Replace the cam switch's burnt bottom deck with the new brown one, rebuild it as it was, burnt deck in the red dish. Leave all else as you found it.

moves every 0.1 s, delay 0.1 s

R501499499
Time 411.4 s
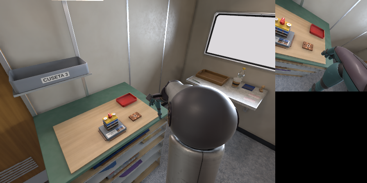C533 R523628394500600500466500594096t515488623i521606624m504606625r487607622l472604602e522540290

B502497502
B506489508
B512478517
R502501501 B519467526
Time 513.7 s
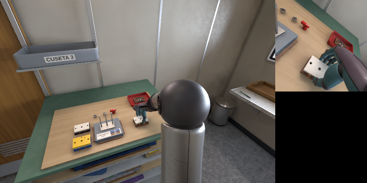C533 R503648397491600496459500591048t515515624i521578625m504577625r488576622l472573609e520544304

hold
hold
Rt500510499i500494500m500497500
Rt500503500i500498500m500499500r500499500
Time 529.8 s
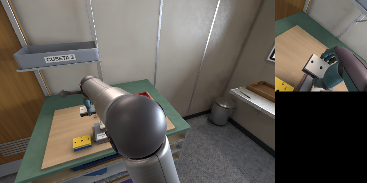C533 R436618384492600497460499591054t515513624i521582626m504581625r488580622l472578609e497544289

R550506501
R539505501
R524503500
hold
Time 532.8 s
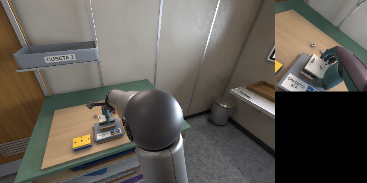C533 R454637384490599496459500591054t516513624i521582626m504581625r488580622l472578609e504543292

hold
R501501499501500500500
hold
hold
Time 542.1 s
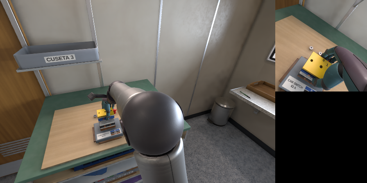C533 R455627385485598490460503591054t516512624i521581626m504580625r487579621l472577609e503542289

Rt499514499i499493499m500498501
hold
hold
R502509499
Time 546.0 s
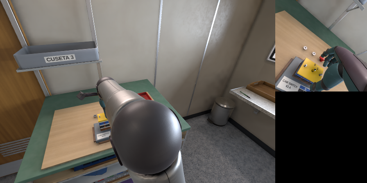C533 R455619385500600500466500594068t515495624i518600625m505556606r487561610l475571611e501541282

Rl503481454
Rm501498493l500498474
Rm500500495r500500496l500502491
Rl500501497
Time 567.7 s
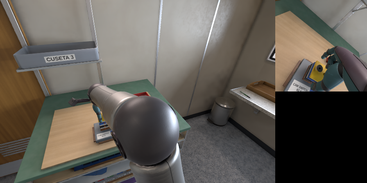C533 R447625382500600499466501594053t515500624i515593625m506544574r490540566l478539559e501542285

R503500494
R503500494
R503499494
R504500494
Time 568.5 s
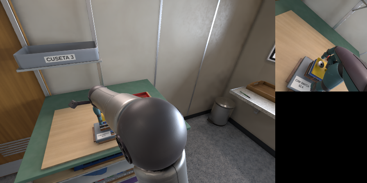C533 R448626378500600500466500594053t515500624i515593625m506544574r490540566l478539559e503541283

R503500493
R503500494
hold
hold
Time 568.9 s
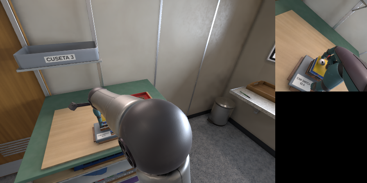C533 R449626376500600500466500594053t515500624i515593625m506544574r490540566l478539559e504540282

hold
R508499494
R513499490
R516498487
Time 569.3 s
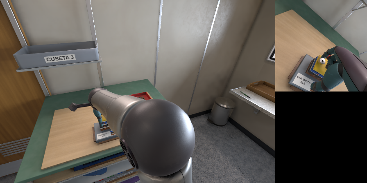C533 R450626375500600500466500594053t515500624i515593625m506544574r490540566l478539559e505540281

R513498488
R508499488i500496501
R503500487
R497500486i500493501
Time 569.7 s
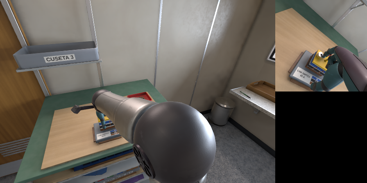C533 R454626372500600500467500594056t515500624i514598624m506544574r490540566l478539559e509539278

R493500487i502492501
R488500489
R485500493i504495501
R482500499i505498501
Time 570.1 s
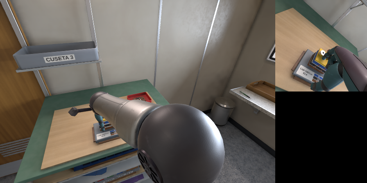C533 R452626369500600501468499595051t515500624i512589625m506544574r490540566l478539559e510539276

R484501505i505503501
R491500511i503506500
R498500514i501508500
R505499513i500507499
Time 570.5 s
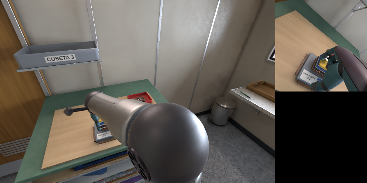C533 R448626370500600500466500594051t515500624i518588626m506544574r490540566l478539559e507539278

R511499511i500507499
R514499507500500500500
R516500503i498503499
R515499497i497499500
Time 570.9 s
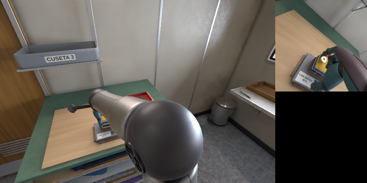C533 R450626374500600500466500594055t515500624i520598625m506544574r490540566l478539559e506540280

R513499493
R509499489i497494501
R504500487i496491502
R498500486i497489502
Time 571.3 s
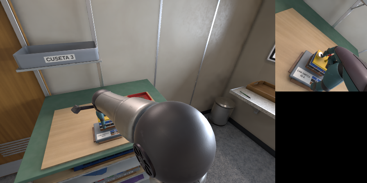C533 R454626372500600500466500594057t515500624i515601624m506544574r490540566l478539559e509539278

R493499487i499488502
R489500490i502490502
R485500493i503493501
R483501498i503497501
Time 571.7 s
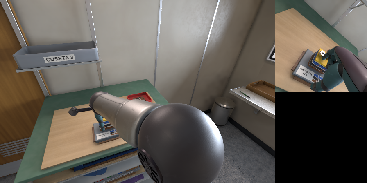C533 R452626369500600500468500595051t515500624i512588626m506544574r490540566l478539559e510539277

R484501504i503502500
R492500511i503506500
R499499514i502507499
R506499514i501510499
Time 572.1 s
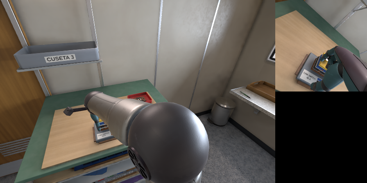C533 R447626370500600500466500594048t515500624i516584627m506544574r490540566l478539559e507539278

R511499512i499512498
R515500508i498512498
R517500504i496509498
R516500497i496502499
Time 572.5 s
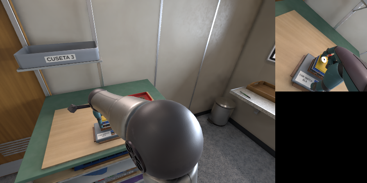C533 R450626374500600500465500594056t515500624i518598624m506544574r490540566l478539559e507540280

R512499492i497499500
R507499489i498497501
R503499487i499495501
R498499488i500493502
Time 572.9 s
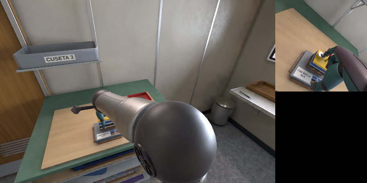C533 R453626372500600500466500594057t515500624i513601624m506544574r490540566l478539559e509539278

R494499488i502491502
R489500490i503490502
R485500493i504492502
R482501498i505494501
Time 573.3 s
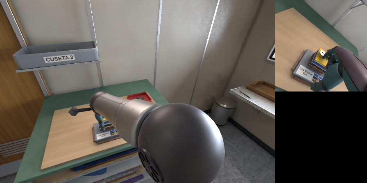C533 R452626369500600500468500595053t515500624i511594625m506544574r490540566l478539559e510539277

R480501502i505497501
R486502509i505504500
R497500514i503507500
R506500514i502507500
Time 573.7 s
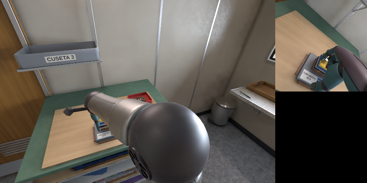C533 R448626370500600500466500594050t515500624i517587626m506544574r490540566l478539559e508539278

R511499511i500508499
R514499507i498508499
R516499504i496506499
R516499498i495501499
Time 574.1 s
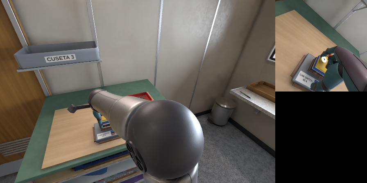C533 R450626374500600500465500594055t515500624i520597625m506544574r490540566l478539559e507540280

R513499493i496497500
R508499489i497495501
R503500487i499494501
R498500487i500492501
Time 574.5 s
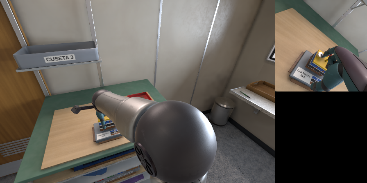C533 R453626372500600500466500594057t515500624i514601624m506544574r490540566l478539559e509539278

R494500487i501490502
R489500490i503491502
R485500493i504493502
R482500499i505495501
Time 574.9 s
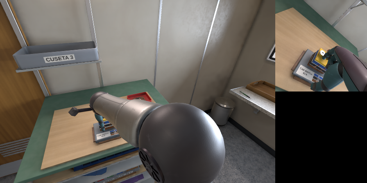C533 R452626369500600500468500595052t515500624i512591625m506544574r490540566l478539559e510539277

R482501504
R490501511i504505500
R498500514i502508500
R505500513i501510499
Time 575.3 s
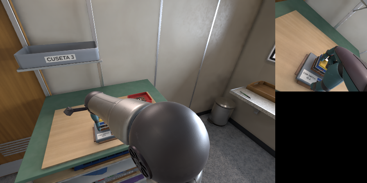C533 R448626370500600500466500594049t515500624i517584626m506544574r490540566l478539559e507539279

R511499511i500511499
R514499508i498510498
R517499504i496507498
R515499498i495501499
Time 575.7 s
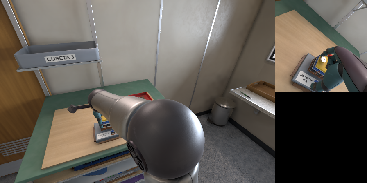C533 R450626374500600500465500594056t515500624i519598625m506544574r490540566l478539559e507540280

R513499493i497498500
R507499489i498496501
R503500487i499494501
R498499487i500493502
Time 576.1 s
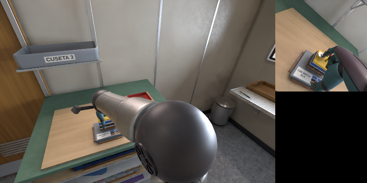C533 R453626372500600500466500594057t515500624i514600624m506544574r490540566l478539559e509539278

R495499487i501491502
R496500486i503491502
R500500486i504492502
R513500493i505494502
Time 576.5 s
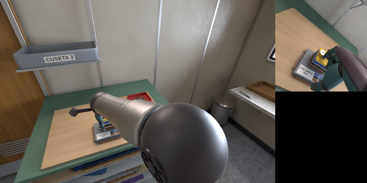C533 R453626368500600500467500594053t515500624i512594625m506544574r490540566l478539559e511538277

R529499504i503498501
R541499515i500502499
R542499518i499503499
R530500514i499503499
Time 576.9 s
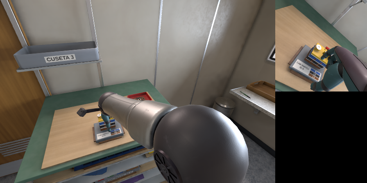C533 R462626369500600500466500594052t515500624i516591626m506544574r490540566l478539559e515538275

R516499507
hold
hold
hold
R495499502
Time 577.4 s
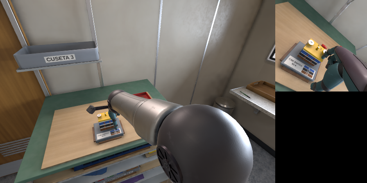C533 R467626372500600500466500594053t515500624i515593625m506544574r490540566l478539559e516538275

R489499505
R485499508
R486499510i501504500
R491500513i501507499e485503508
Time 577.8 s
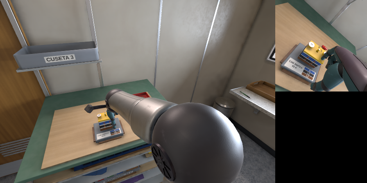C533 R464626374500600500466500594050t515500624i515586626m506544574r490540566l478539559e513538278

R498500515i500510499
R506499514i499511499
R511499512i498510499
R515499507i498506499
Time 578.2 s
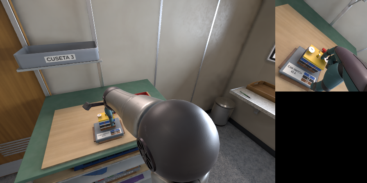C533 R462626377500600500466500594053t515500624i517593626m506544574r490540566l478539559e510539279

R515499502i498501499
R513499496i499499500
R511499493i499497500
R508499490i500495501
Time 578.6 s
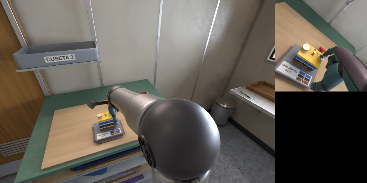C533 R466626379500600500466500594056t515500624i514600624m506544574r490540566l478539559e511539279

R504500488i500494501
R498500487i501492501
R493500487i502490502
R488500489i504490502
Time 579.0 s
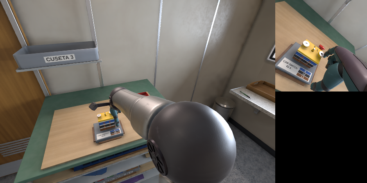C533 R468626375500600500467500594056t515500624i511598624m506544574r490540566l478539559e514538276

R485500493i505492502
R481500498
R481501504i505501501
R490501511i503505500
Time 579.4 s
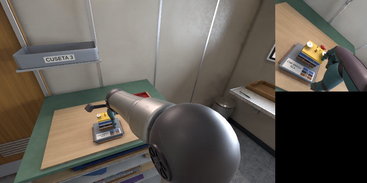C533 R465625374500600501467500594049t515500624i514585626m506544574r490540566l478539559e513538277

R498500514i502507500
R506499513i500506499
R511499510i499508499
R514499507i497508499
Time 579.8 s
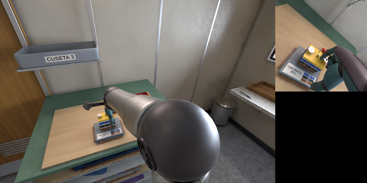C533 R462626377500600500466500594051t515500624i519588626m506544574r490540566l478539559e510539279

R516499503i496504499
R515499498i495500499
R513499493i497496500
R508499489i498495501
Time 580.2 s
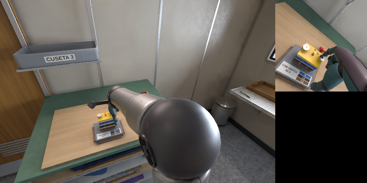C533 R467626379500600500466500594056t515500624i515599624m506544574r490540566l478539559e511539279

R503500487i500494501
R497500487i501494501
R493500488i502493501
R488500490i503493502
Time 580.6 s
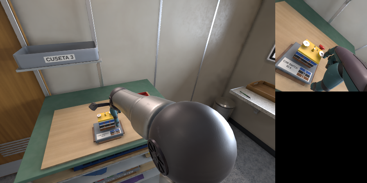C533 R468626376500600500467500594055t515500624i512597624m506544574r490540566l478539559e514538277

R485500493i504495502
R481500498i505497501
R481501504
R489500511i504506500
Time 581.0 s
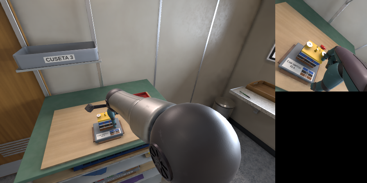C533 R465626374500600501467500594049t515500624i514586626m506544574r490540566l478539559e513538277

R498500514i502509500
R506499513i500507499
R511499511i499507499
R514499507i499506499
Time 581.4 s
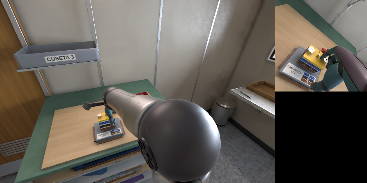C533 R463626377500600500466500594052t515500624i519590626m506544574r490540566l478539559e511539280

R515499503i497502499
R514499497i496499500
R511499492i497497500
R508500489i498495501
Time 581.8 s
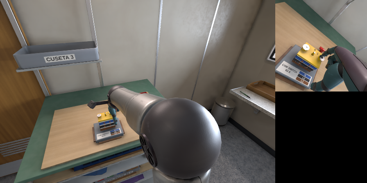C533 R466626379500600500466500594056t515500624i516599624m506544574r490540566l478539559e511539279

R504500487i499493501
R498500487i500492501
R493500487i502490502
R488500490i503491502
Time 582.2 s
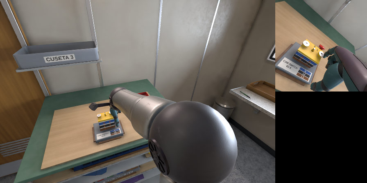C533 R468626376500600500467500594056t515500624i512598624m506544574r490540566l478539559e514538277

R485500493i504493501
R482500498i505496501
R483501505i505502500
R490500511i503506500
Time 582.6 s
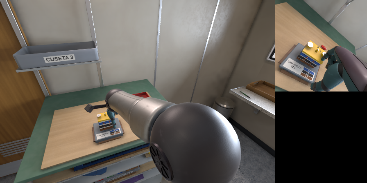C533 R465626374500600500467500594049t515500624i514585626m506544574r490540566l478539559e513538277

R498500514i501508500
R505499513i500508500
R511499511i499508499
R514499507i499507499
